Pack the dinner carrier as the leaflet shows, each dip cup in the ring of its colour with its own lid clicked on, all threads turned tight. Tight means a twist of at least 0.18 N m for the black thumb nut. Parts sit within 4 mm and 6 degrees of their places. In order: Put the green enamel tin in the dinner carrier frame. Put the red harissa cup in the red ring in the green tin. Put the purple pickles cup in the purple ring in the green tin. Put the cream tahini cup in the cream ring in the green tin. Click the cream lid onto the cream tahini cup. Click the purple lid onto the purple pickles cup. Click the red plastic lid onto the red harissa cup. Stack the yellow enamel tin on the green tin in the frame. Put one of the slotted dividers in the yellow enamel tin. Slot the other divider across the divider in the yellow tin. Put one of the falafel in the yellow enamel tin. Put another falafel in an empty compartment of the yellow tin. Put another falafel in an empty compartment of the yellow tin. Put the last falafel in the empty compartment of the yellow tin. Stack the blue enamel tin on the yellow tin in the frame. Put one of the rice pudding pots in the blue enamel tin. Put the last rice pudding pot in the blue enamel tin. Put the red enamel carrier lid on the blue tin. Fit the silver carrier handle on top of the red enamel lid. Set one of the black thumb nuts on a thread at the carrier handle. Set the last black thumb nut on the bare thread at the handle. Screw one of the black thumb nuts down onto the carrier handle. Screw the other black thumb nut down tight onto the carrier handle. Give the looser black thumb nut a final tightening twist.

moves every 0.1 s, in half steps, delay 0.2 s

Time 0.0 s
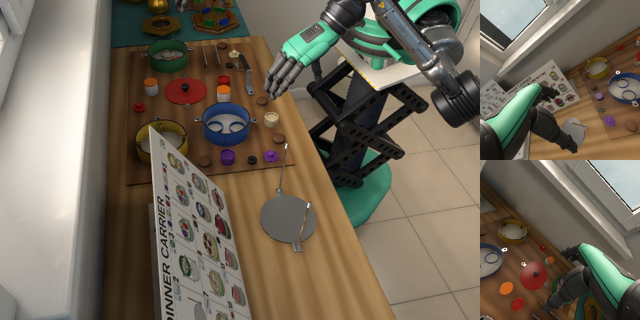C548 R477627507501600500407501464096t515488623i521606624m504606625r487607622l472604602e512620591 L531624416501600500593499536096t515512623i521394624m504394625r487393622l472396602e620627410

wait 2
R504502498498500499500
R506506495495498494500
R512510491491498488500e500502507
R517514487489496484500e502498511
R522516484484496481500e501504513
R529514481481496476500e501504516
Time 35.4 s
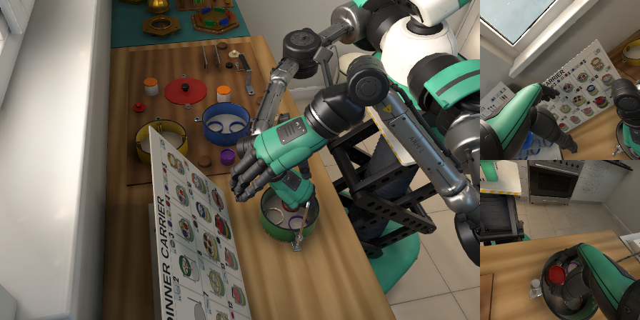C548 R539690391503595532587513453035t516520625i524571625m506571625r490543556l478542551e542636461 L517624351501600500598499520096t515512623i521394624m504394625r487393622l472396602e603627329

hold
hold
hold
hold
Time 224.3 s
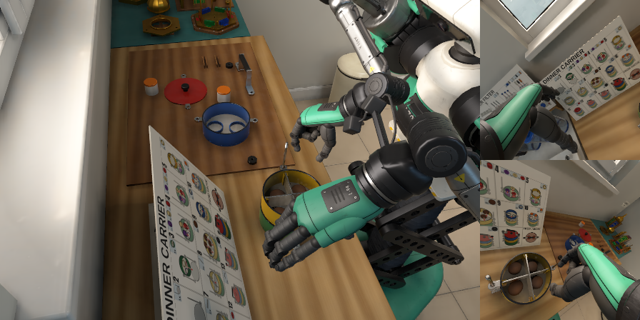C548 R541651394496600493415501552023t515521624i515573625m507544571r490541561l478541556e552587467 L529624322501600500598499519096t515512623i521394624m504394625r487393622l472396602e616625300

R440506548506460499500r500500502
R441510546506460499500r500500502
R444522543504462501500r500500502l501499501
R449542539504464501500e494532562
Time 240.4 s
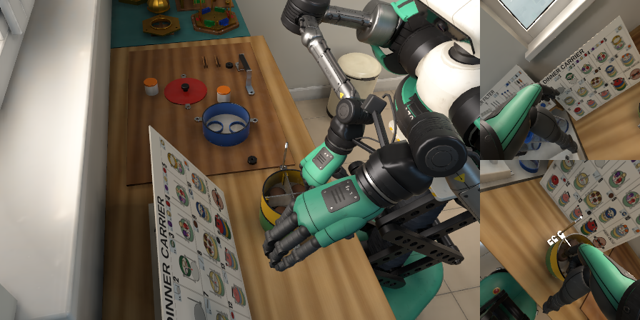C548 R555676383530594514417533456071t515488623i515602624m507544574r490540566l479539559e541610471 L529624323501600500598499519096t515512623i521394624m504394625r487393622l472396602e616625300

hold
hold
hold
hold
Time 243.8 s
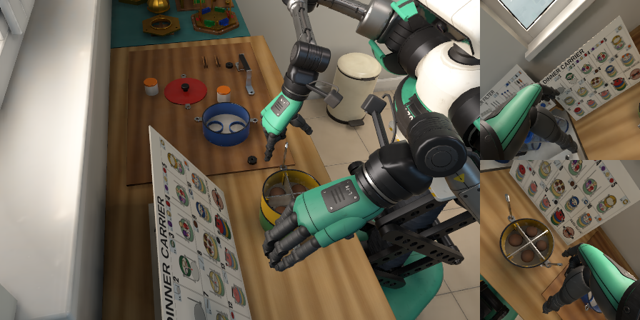C548 R533662408531594514417534456073t515487623i515606624m507544574r490540566l479539559e543610499 L529624323501600499598499519096t515512623i521394624m504394625r487393622l472396602e616626300

R524508411501500498500e489490410
R524512406e494494411
R525514409498502499500e498498412
R523518418e501506421
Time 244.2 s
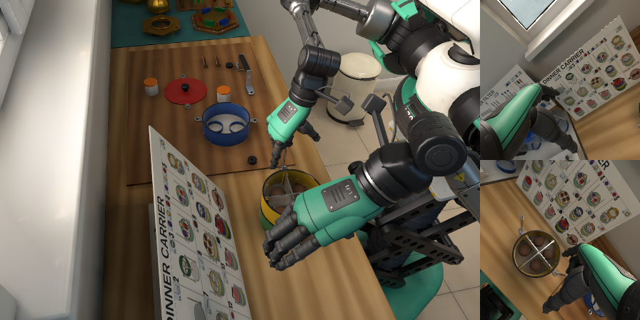C548 R536659399531594515417534456073t515487623i515606624m507544574r490540566l479539559e542608487 L529624323501600499598499519096t515512623i521394624m504394625r487393622l472396602e616626300

R515532446e500512446
R508546476e498518476
R502554497e495520496
R502550501
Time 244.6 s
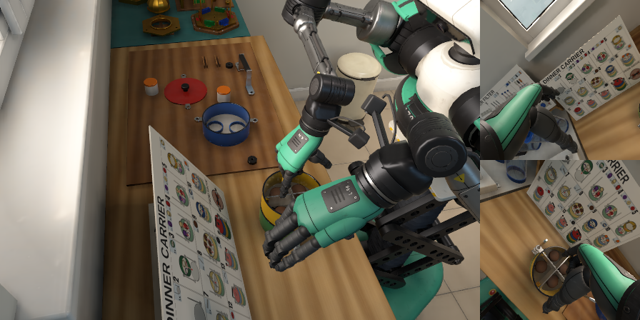C548 R541663380532594514417535456073t515487623i515606624m507544574r490540566l479539559e542608471 L529624322501600499598499519096t515512623i521394624m504394625r487393622l472396602e616626300

R502544501
R500528500
R500516500
hold
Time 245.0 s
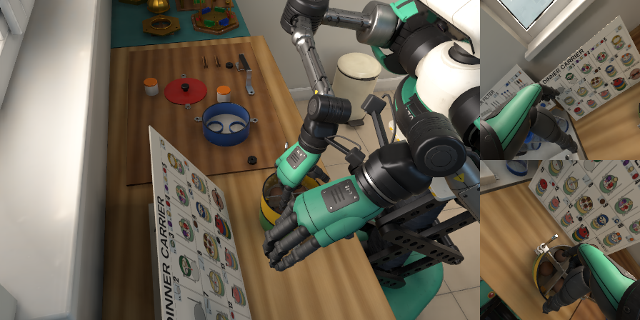C548 R541673380532594514417535456073t515487623i515606624m507544574r490540566l479539559e541612470 L529624323501600499598499519096t515512623i521394624m504394625r487393622l472396602e616626300

hold
hold
hold
hold
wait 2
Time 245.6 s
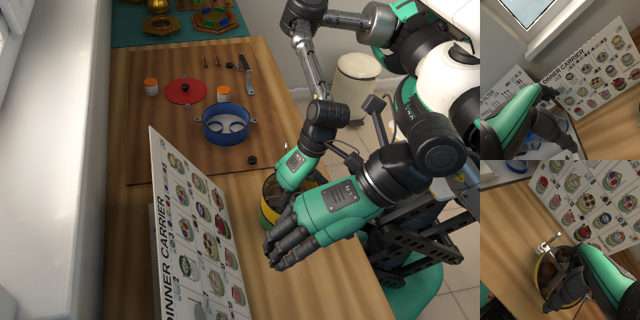C548 R541676380531594514417534456072t515487623i515605624m507544574r490540566l479539559e541613470 L529624323501600499598499519096t515512623i521394624m504394625r487393622l472396602e616626300

R500502500
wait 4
R503502502
R504502505
R505500506
R504500505
R502500504
hold
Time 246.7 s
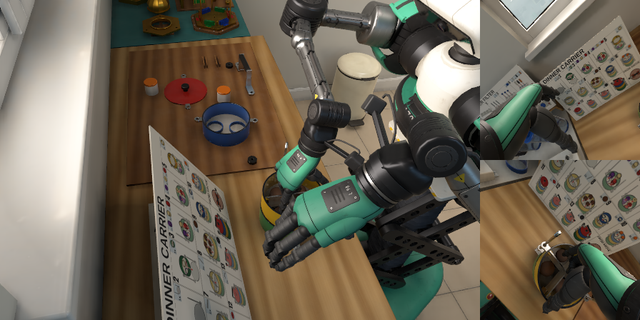C548 R541676380531594514417534456073t515487623i515606623m507544574r490540566l479539559e541613471 L529624322501600500598499519096t515512623i521394624m504394625r487393622l472396602e616626300

hold
Ri499499500
hold
R500490500i499499500
R500472500
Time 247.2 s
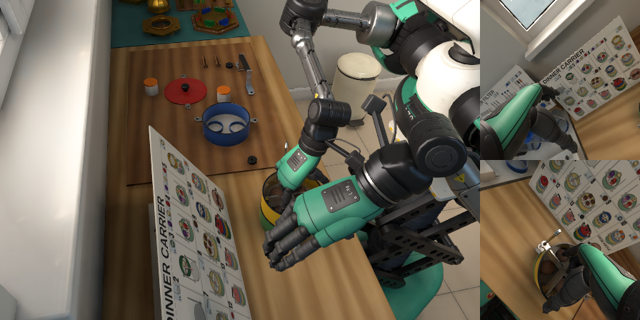C548 R541676381531594514417534456073t515487623i515606624m507544574r490540566l479539559e541613471 L529624322501600500598499519096t515512623i521394624m504394625r487393622l472396602e616626300

R503448500i500503499
R504428501
R524438501i501504499
R552476504e506480499
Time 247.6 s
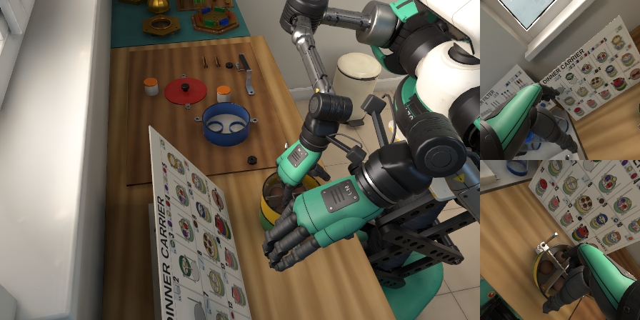C548 R542671381532594514417534456070t515488623i515602625m507544574r490540566l479539559e541611472 L529624322501600500598499519096t515512623i521394624m504394625r487393622l472396602e616626300

R568514503e503492492
R558530503e500502493
R538536503501498498500e498512493
R519542501e496516495
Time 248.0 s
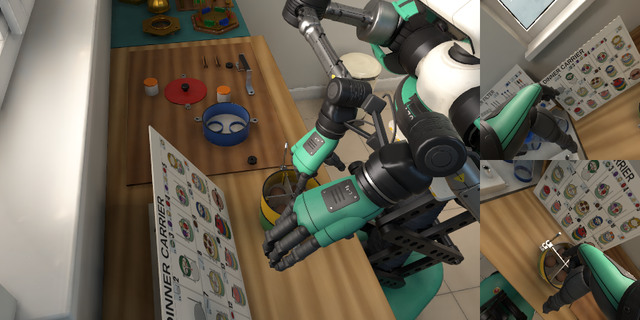C548 R550664381531594514417534456072t515488623i515606624m507544574r490540566l479539559e542607471 L529624323501600499598499519096t515512623i521394624m504394625r487393622l472396602e616626300

R506542499e496516495
R502536501
R500522500
hold
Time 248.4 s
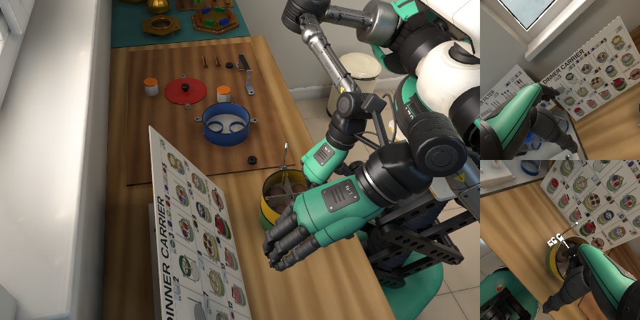C548 R555672382532594515417535456072t515488623i515606624m507544574r490540566l479539559e541610470 L529624323501600499598499519096t515512623i521394624m504394625r487393622l472396602e616625300

hold
hold
hold
R500502500
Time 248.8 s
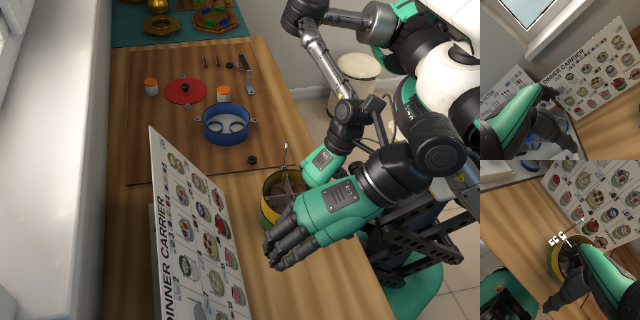C548 R555675382532594514417535456072t515488623i515606624m507544574r490540566l479539559e541611470 L529624323501600499598499519096t515512623i521394624m504394625r487393622l472396602e616626300

hold
hold
R500502500
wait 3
R500502503
R501502506i499500500
R501502508
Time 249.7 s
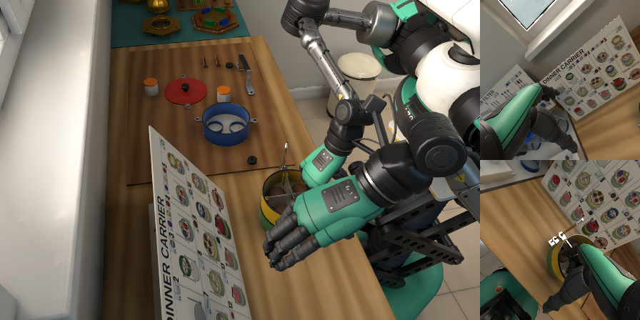C548 R555676381532594514417535456072t515488623i515606624m507544574r490540566l479539559e541611470 L529624323501600499598499519096t515512623i521394624m504394625r487393622l472396602e616626300

R500502510
R500500510
hold
hold
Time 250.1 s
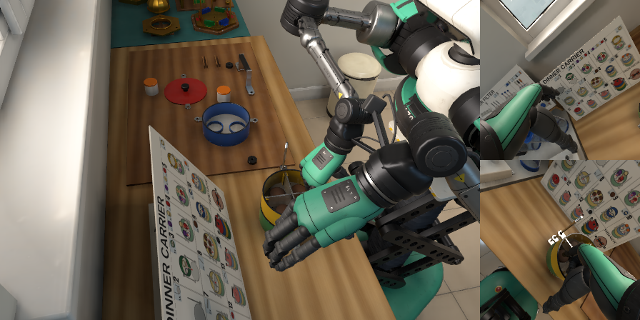C548 R555676383532594514417534456073t515488623i515606623m507544574r490540566l479539559e541611471 L529624323501600500598499519096t515512623i521394624m504394625r487393622l472396602e616626300

Ri500499500
R500502500
R500496500500500500500
R502478501i501499501
